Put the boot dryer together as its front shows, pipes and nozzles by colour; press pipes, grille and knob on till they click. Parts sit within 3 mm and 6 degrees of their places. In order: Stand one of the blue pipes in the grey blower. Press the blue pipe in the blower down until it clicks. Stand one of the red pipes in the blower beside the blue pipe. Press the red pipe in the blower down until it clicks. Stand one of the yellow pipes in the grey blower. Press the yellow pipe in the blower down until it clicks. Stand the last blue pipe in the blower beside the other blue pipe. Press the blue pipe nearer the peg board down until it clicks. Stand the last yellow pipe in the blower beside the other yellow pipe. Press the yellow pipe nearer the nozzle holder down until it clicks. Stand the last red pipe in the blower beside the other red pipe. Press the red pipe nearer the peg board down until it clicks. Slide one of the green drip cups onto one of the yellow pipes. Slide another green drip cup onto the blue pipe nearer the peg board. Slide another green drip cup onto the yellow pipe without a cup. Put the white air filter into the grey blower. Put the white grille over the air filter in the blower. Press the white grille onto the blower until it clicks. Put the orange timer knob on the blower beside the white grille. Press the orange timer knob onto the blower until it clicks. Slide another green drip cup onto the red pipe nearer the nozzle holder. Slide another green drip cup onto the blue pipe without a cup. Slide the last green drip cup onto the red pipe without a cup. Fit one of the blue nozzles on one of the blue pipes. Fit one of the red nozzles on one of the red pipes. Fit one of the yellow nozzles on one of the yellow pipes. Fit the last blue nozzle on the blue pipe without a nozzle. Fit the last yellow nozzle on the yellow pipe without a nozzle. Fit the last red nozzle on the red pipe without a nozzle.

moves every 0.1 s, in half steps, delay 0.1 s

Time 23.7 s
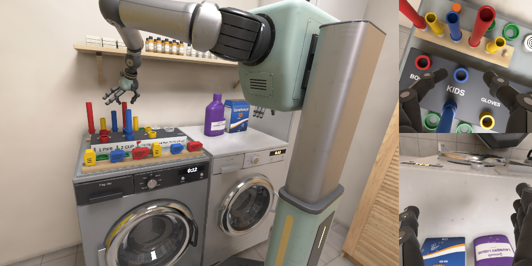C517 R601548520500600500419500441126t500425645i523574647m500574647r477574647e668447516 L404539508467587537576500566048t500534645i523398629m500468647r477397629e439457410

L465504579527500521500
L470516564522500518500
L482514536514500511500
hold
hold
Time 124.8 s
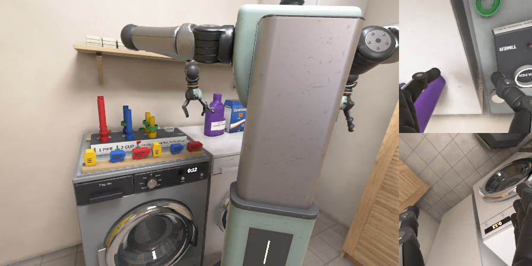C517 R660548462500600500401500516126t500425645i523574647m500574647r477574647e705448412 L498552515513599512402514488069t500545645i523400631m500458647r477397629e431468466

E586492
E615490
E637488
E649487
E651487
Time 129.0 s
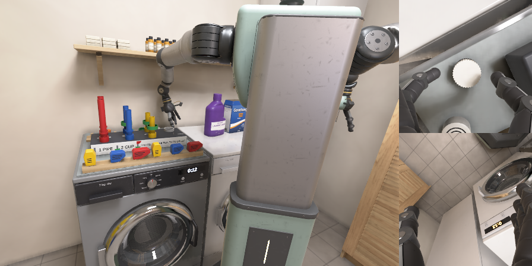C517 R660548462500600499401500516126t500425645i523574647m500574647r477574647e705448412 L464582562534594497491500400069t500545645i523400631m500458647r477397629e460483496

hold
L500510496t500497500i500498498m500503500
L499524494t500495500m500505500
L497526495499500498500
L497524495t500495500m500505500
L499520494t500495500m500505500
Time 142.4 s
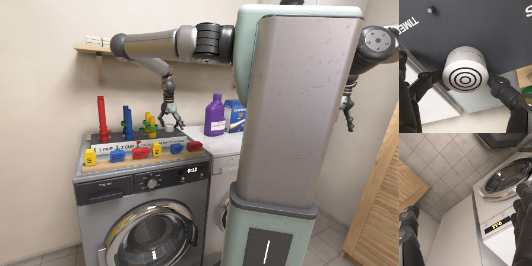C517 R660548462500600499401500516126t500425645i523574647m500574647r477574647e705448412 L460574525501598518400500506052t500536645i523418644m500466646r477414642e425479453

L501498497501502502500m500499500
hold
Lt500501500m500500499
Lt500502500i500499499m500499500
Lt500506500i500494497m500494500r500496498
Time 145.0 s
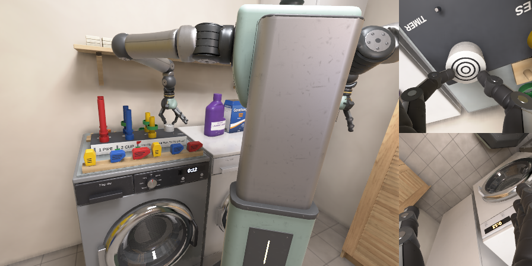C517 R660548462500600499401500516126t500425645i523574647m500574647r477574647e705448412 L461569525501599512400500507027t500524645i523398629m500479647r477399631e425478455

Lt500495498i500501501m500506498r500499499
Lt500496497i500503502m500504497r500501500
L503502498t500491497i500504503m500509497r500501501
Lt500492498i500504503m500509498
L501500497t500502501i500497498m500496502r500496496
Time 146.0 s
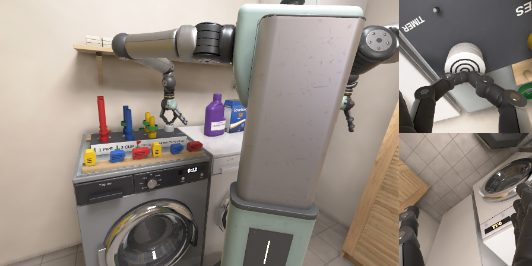C517 R660548462500600500401500516126t500425645i523574647m500574647r477574647e705448412 L460570525500599513400499506000t500510642i523399630m500498642r477402633e425478455

L505538493t500475486i500507505m500533474r500505504
L507540492t500477488i500506505m500533475r500504503
L507544492t500476487i500507504m500536472r500504503
Lt500473485i500507504m500538468
L507544492t500472484i500507504m500539466
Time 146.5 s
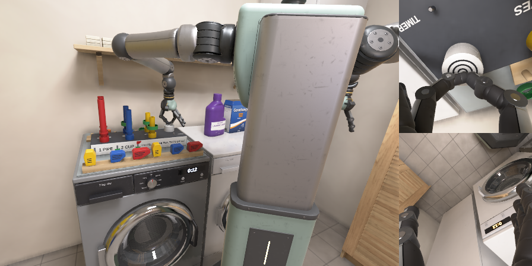C517 R661548462500600500401500516126t500425645i523574647m500574647r477574647e705447413 L460570525499599514400498506000t500509639i523410639m500498642r477409639e426478455

Lt500471483i500507504m500540464r500501501
Li500507504
L507542492t500472483m500540465
L508528493t500484493i500497499m500526481r500497498
L509512495t500512504i500486492m500491501r500494495
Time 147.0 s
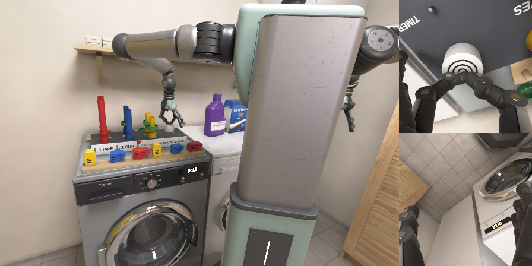C517 R661548462500600500401500516126t500425645i523574647m500574647r477574647e705447413 L460570525499599514400498506000t500508639i523419644m500498642r477411640e426479456

L507502496t500532506i500482488m500463505r500488491
L505494497t500536505i500486489m500460505
Lt500539503i500492493m500465503r500490492
Lt500527500i500493494m500474501r500493494
Lt500508500i500494495m500491500r500496496
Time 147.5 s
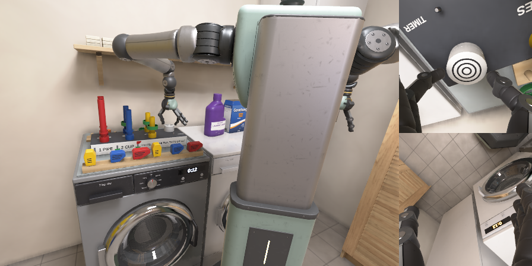C517 R660548462500600499401500516126t500425645i523574647m500574647r477574647e705448412 L461570525500599512400500507065t500543645i523403634m500461647r477400631e426479456

Lt500498500i500496496m500499500
Lt500494500i500498498m500504500
Lm500503500
L501500497
L501502497
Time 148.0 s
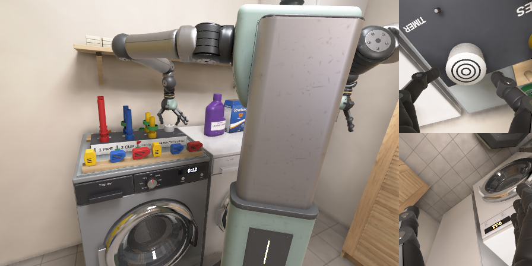C517 R660548462500600499401500516126t500425645i523574647m500574647r477574647e705448412 L461570525501599512400500507069t500544645i523398630m500457647r477397629e425478455

L499510498
L499518498
L501520497
L501518497
hold
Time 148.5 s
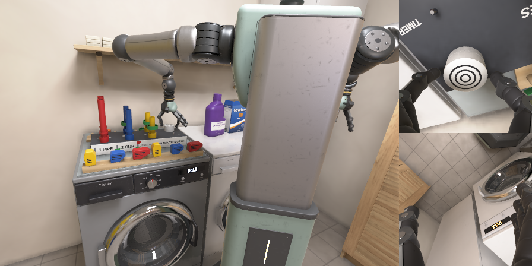C517 R660548462500600499401500516126t500425645i523574647m500574647r477574647e705448412 L461573525501599512400500507069t500544645i523398630m500457647r477397629e426479456

L502502499
hold
hold
L501498497500498500500t500499500m500502500
Lt500495500m500505500
Lt500492500m500508500
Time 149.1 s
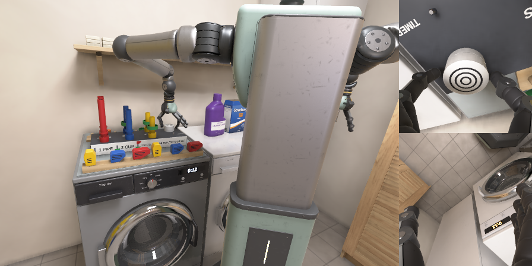C517 R660548462500600499401500516126t500425645i523574647m500574647r477574647e705448412 L461574525501599512400500506068t500544645i523398630m500458647r477397629e426479456

L499500498500502500500t500489500m500511500
Lt500498500m500503500r500501501
L501498497t500498500i500503503m500504499r500504503
L501496497i500506505r500505504
L501494497t500496499m500506499r500505504
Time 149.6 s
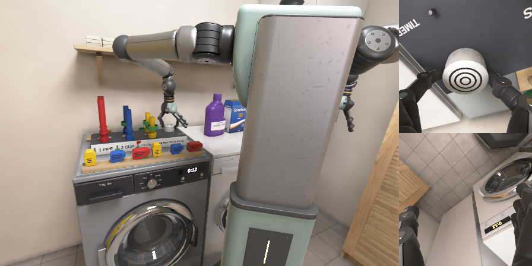C517 R660548462500600499401500516126t500425645i523574647m500574647r477574647e705448412 L461574525501599512400500507056t500538645i523399631m500464647r477400631e426479456

L501490497r500504503
L501488497t500496500i500504503r500504503
Li500504503r500504503
Li500504503
L502494499r500503502
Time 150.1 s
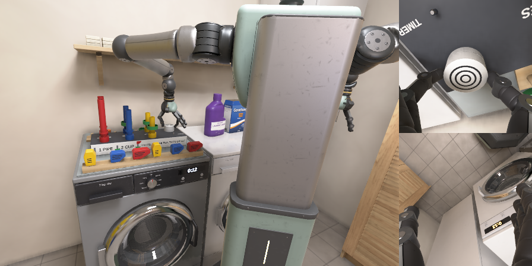C517 R660548462500600499401500516126t500425645i523574647m500574647r477574647e705448412 L461573525501599512400500507055t500538645i523406636m500465646r477405635e426479456

Lr500503502
Lt500497500m500504500
Lt500499500m500501500r500499500
L501496497500498500500t500501500i500499500m500499500r500498499
hold
L501498497500502500500t500501500m500499500
L499496498t500501500m500499500
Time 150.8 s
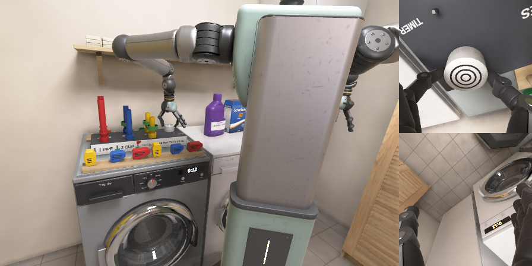C517 R660548462500600499401500516126t500425645i523574647m500574647r477574647e705448412 L461573525501599512400500506058t500539645i523407637m500464647r477406636e426479456

L499490498t500503500m500497500
L500470500503502501500t500507500i500497498m500493500r500497498
L500448500505506502500i500494495r500494496
L494422506513518502500r500493495
L484406512521530504500i500496497r500495496
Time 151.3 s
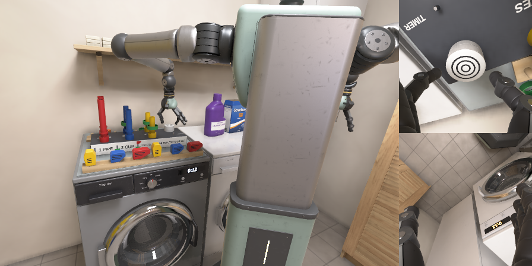C517 R660548462500600499401500516126t500425645i523574647m500574647r477574647e705448412 L460565526501599515401499511069t500544645i523404635m500458647r477402633e424477452

L470406512526540509500
L458418515526544510500i500496497r500498498
L444432515527548515500i500496496
Re499498503 L432446513525550520500e489504435
L420460513523550524500i500496497r500498498
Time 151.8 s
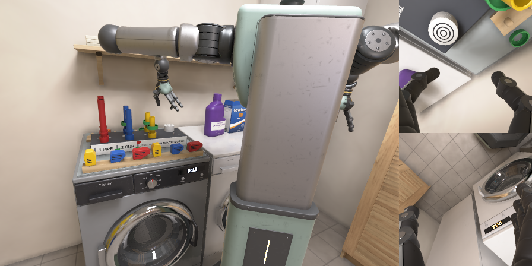C517 R660548462500600500401500516126t500425645i523574647m500574647r477574647e705448412 L451544530502594535411485543071t500546645i523400632m500457647r477399631e420474438

L409474510522550527500i500498498
L398488507519548530500i500496497
L393496505519548533500
L393504505515546535500i500499499
L393512505513544536500e499502478
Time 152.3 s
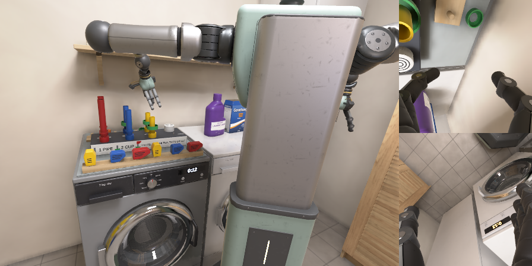C517 R660548462500600500401500516126t500425645i523574647m500574647r477574647e705448412 L426538534499585552446456571072t500546645i523397629m500457647r477399631e419475422

L395518504510544538500i500499499e500504488
L396522503507542537500
L398528502506540538500
L401530503504538539500
L401536503500538541500
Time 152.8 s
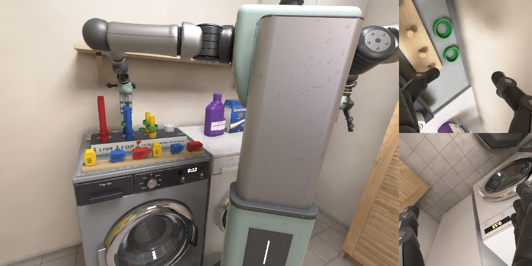C517 R660548462500600500401500516126t500425645i523574647m500574647r477574647e705448412 L396543536494579561495439579072t500546645i523399631m500457647r477399631e419474420

L403542504497538543500
L410550507493538545500
L419560507487538546500
L433566508479536544500
L450574510473532543500
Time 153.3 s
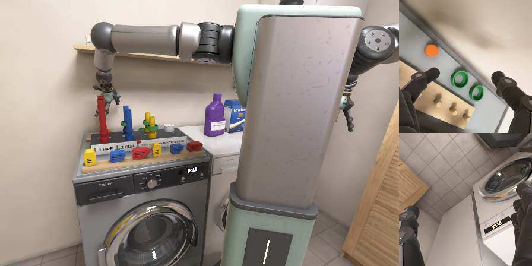C517 R660548462500600500401500516126t500425645i523574647m500574647r477574647e705448412 L370557538485578560547452574072t500546645i523399631m500457647r477399631e420475433

L470578512471526537500
L487580510469522534500
L500578509468516529500
L508570507473510522500e535532574
L509540504484504512500e526520550
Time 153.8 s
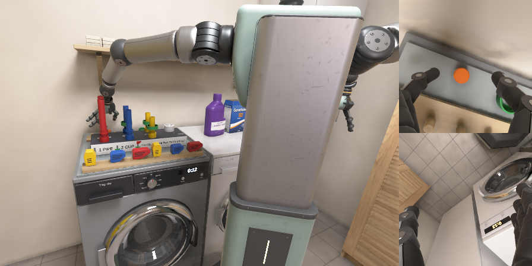C517 R660548462500600499401500516126t500425645i523574647m500574647r477574647e705448412 L362579540471585543574491567072t500546645i523399631m500457647r477399631e426484455

hold
hold
hold
hold
hold
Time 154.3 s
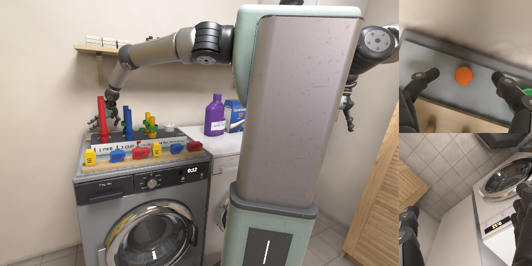C517 R660548462500600500401500516126t500425645i523574647m500574647r477574647e705448412 L362584541467587537575500566072t500546645i523399631m500457647r477399631e429487461

L504498500
hold
hold
hold
L501506497t500497500m500503500r500498498
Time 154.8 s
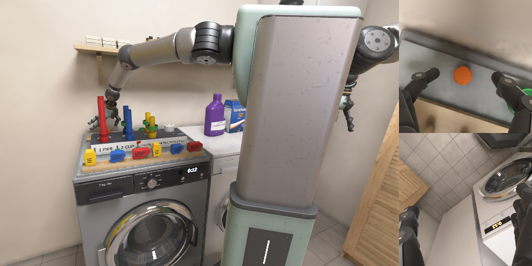C517 R660548462500600499401500516126t500425645i523574647m500574647r477574647e705448412 L363584541467587537575500566072t500546645i523399631m500457647r477399631e429487461

L501514497t500496500m500505500
L501516497
L500516496t500496500m500505500
L500514496t500496500m500505500
L502514495t500496500m500505500
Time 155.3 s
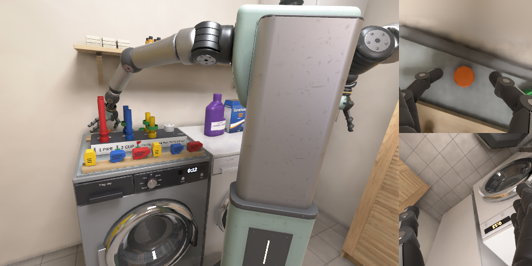C517 R660548462500600499401500516126t500425645i523574647m500574647r477574647e705448412 L362589541467587537575500566062t500542645i523399631m500462647r477400631e430489463

L500510496t500496500m500505500
L500510496t500495500m500505500
L501508497t500495500m500505500
L502506499t500495500m500505500
Lt500495500m500505500
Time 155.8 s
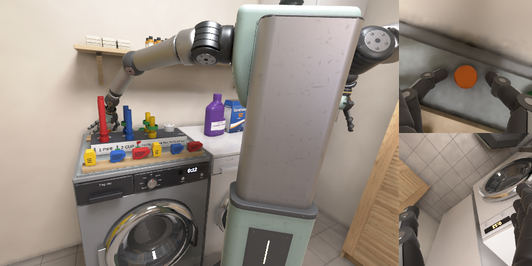C517 R660548462500600499401500516126t500425645i523574647m500574647r477574647e705448412 L362592540467587537575500566049t500536645i523399631m500469647r477400631e432492464

L503500498t500494500m500505500
Lt500494500m500505500
Lt500494500m500505500
Lt500494500m500505500
Lt500494500m500505500
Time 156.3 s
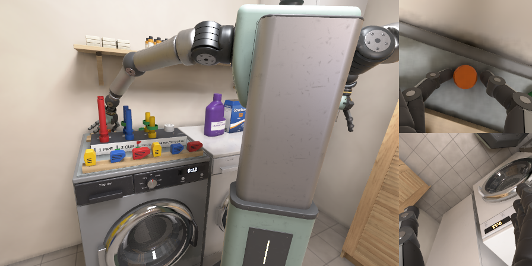C517 R660548462500600499401500516126t500425645i523574647m500574647r477574647e705448412 L362593540467587537575500566035t500529646i523399631m500476647r477400631e432493464

Lt500493500m500506500
Lt500493500m500506500
Lt500492497i500499499m500512496r500499499
Lt500485494i500502502m500524490r500502501
Lt500479491i500506505m500533483r500505504
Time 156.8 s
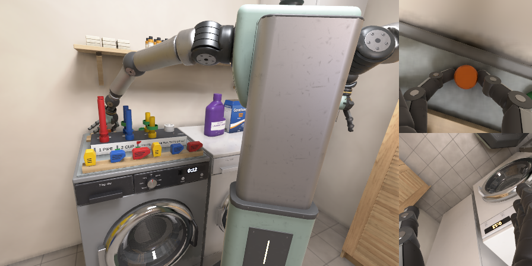C517 R660548462500600499401500516126t500425645i523574647m500574647r477574647e705448412 L362593540467587537575500566025t500523645i523400631m500480647r477401633e432493464

L501496497i500507506r500506505
L501492497t500479491i500508506m500533483r500504503
L503486496t500485495i500507505m500526489r500504502
L503478496t500491497m500517494r500503502
L505468497r500504503
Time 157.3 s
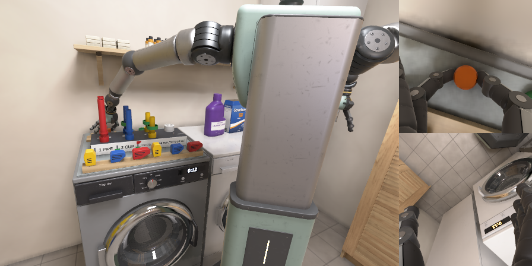C517 R660548462500600499401500516126t500425645i523574647m500574647r477574647e705448412 L362592540467587537575500566024t500522645i523411640m500480647r477410639e431492464

L524456498501504502500i500499499r500506503
L546444497501508502500r500503502
L567438497499512503500
L580438499499514503500t500489497m500519493r500502501
L590442500500514504500t500487496m500522491r500501500
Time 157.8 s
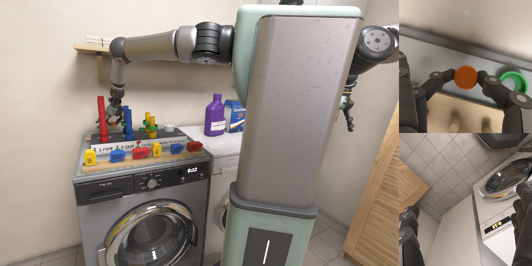C517 R660548462500600499401500516126t500425645i523574647m500574647r477574647e705448412 L373578540468586540580502561025t500523645i523416643m500480647r477414642e425482452

L591444499500514504500t500484495m500525489
L593446498499514503500t500482494m500528487r500502501
L592448496501512502500t500481493m500531485r500504502
L594450495501512502500t500479492m500533483
L596452494501512502500
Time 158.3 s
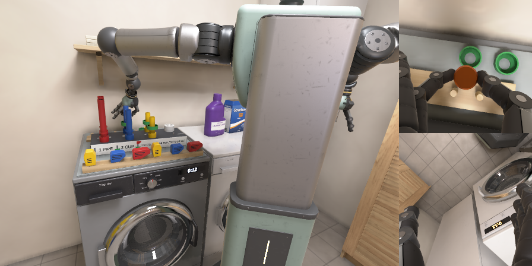C517 R660548462500600499401500516126t500425645i523574647m500574647r477574647e705448412 L397564540469584544586505550024t500522645i523416643m500480647r477418643e420476439

L596456494501510502500r500502501
L595456493501508502500r500502501
L596460492501506502500
L600462490501506502500
L601468487502504499500
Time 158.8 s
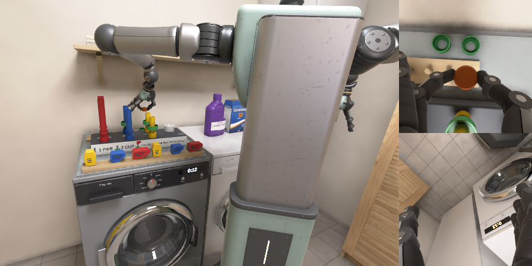C517 R660548462500600499401500516126t500425645i523574647m500574647r477574647e705448412 L423552538471583547590507543024t500522645i523416643m500481647r477420645e420475435

L601474484
L600480482501500497500
L602486481501498497500
L601496480500496496500
Re499502503 L598502479500496496500e521500571
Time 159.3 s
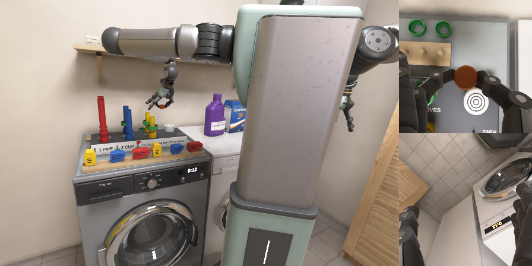C517 R660548462500600499401500516126t500425645i523574647m500574647r477574647e705448412 L451547534472583549590505543024t500522645i523416643m500481647r477421645e422475444

L594510479500496496500t500482493m500530486r500501500e526500575
Re500500500 L584512482501496497500t500484494m500526488e531488575
L585524480500496496500t500486495m500524489r500502500e543472584
L588528480500496496500t500489497m500520492e555462598
L591536478498496497500t500490497m500519493e574458607
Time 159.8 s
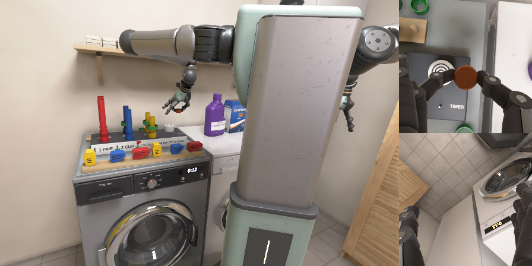C517 R660548462500600500401500516126t500425645i523574647m500574647r477574647e705448412 L476551529474584548589501546024t500522645i523416643m500480647r477423645e429473464

L589542479498496497500t500487496m500522491e591458609
L589546479496496497500t500489497m500519493e606458606
L588548480496498498500t500487496m500522491e620466598
L586552481496498497500t500485495m500525489r500499500e619490584
L584554482496498497500t500482493m500528487e613518570
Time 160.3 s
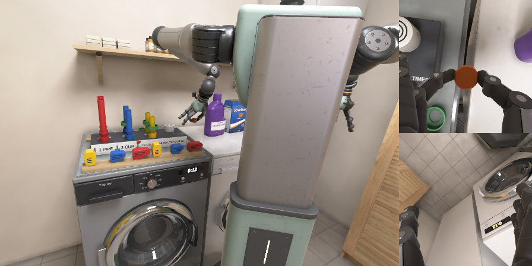C517 R660548462500600499401500516126t500425645i523574647m500574647r477574647e705448412 L502565524474585545587500549025t500523645i523416643m500481647r477423645e462462497

L579556481496498497500t500484494m500526488e615516557
L567552485t500490497m500517493r500501501e601514541
L548534491499500498500t500490497m500519493
L521514493t500491497m500517493r500501500
L503502496499500498500
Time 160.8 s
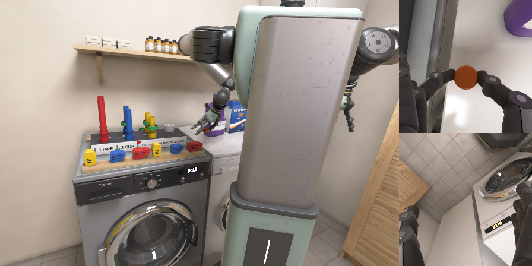C517 R661548462500600499401500516126t500425645i523574647m500574647r477574647e705448412 L518577521475586543587500550025t500523645i523416643m500480647r477423646e483466506

L496500497t500490497
Lr500499500
hold
hold
L496498497
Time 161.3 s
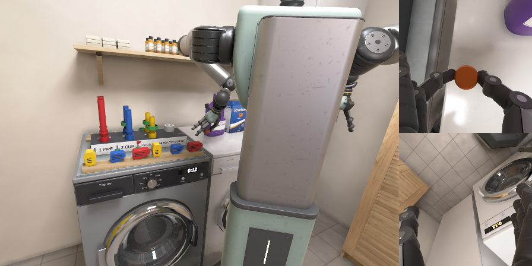C517 R660548462500600499401500516126t500425645i523574647m500574647r477574647e705448412 L518577521475587543587500550025t500523645i523416643m500481646r477422645e483467506

hold
hold
hold
hold
Re498490505 L497498499e497500499
R499490498e498484505 L497490499e497492499
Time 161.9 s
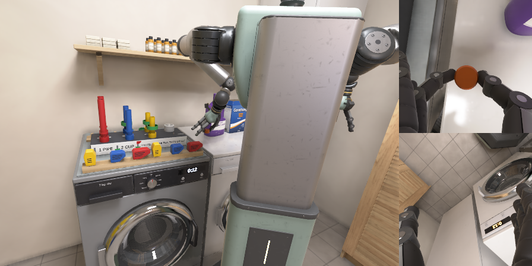C517 R660548462500600500401500516126t500425645i523574647m500574647r477574647e705448412 L518577521475587543587500550025t500523645i523416643m500481646r477422645e483467506

R499474498e498472505 L499476498e498478501
R498460497e499460503 L498462497e500464500
R498448497e498454501 L498450497e497454499
R498446497e498454501 L498448497e497452499
R496452497e497454504 L499452498e497454499
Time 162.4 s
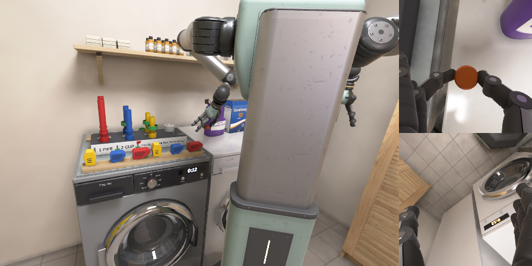C517 R661540462500600500401500516126t500425645i523574647m500574647r477574647e705441411 L517569521475587543587500550025t500523645i523416643m500481646r477422645e482459506

R497460499e498456505 L497458499e500460500
R499462498e498458505 L497462499e500462500
R499460498e500458504 L499460498e500462500
R498462497e498458505 L499462498e501464502
R498472497e500462509 L499472498e503470501
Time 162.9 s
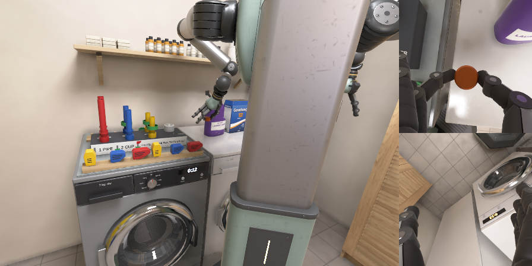C517 R661529462500600500401500516126t500425645i523574647m500574647r477574647e705430411 L517557521475587543587500550025t500523645i523416643m500481646r477422645e482448506

hold
R499496498
hold
hold
hold
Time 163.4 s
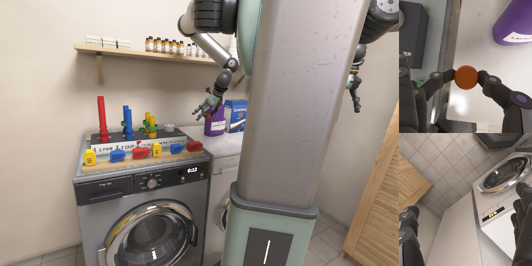C517 R661526462500600499401500516126t500425645i523574647m500574647r477574647e705425412 L518554521475587543587500550025t500523645i523416643m500481646r477422645e483444506

B500500501
B500499507
B501497517
B502495529
B502493539
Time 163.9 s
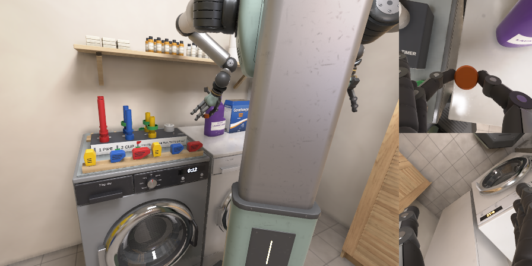C517 R659525466500600500401500512126t500425645i523574647m500574647r477574647e705425415 L514554519474587542585500553025t500523645i523416643m500481646r477422645e481444504

B502492550
B503490558
B504489565
B504488571
B504488575
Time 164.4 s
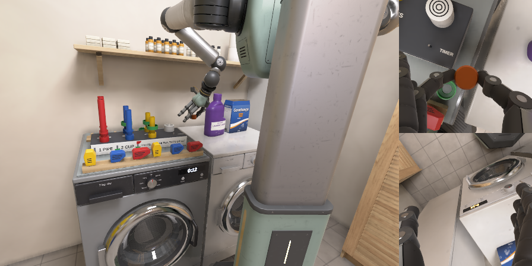C517 R646525488500600500401500488126t500425645i523574647m500574647r477574647e702425452 L492554506464587535570500572025t500523645i523416643m500481646r477422645e462444482

B504488576
B504487579
B504487578
B504488574
B504489568
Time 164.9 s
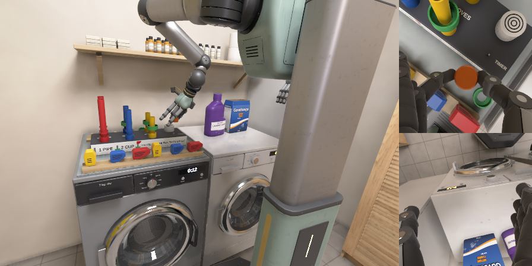C517 R625525508500600500407500463126t500425645i523574647m500574647r477574647e691425485 L472554485457587524549500587025t500523645i523416643m500481646r477422645e451444458

B503490563
B503491555
B503492545
B502494535
B501496525
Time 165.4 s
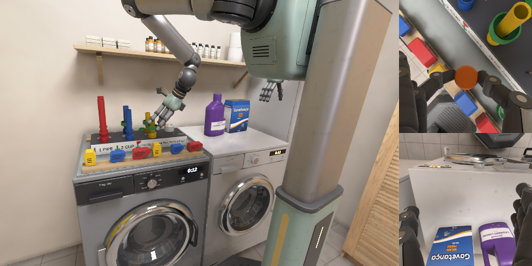C517 R605525520501600500417500444126t500425645i523574647m500574647r477574647e673425512 L460554466453587515530500595025t500523645i523416643m500481646r477422645e445444433

L501498496 B500498513
hold
hold
hold
hold
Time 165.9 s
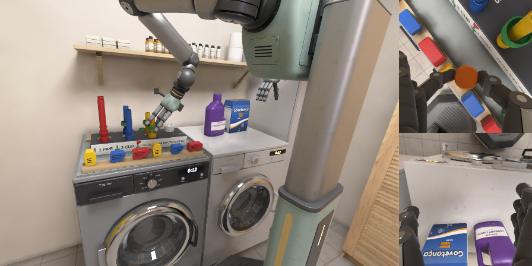C517 R602525522500600500419500441126t500425645i523574647m500574647r477574647e669425518 L459554462452587513526500596025t500523645i523416643m500481646r477422645e445444427

hold
E493501
E471503
E438505
E404508
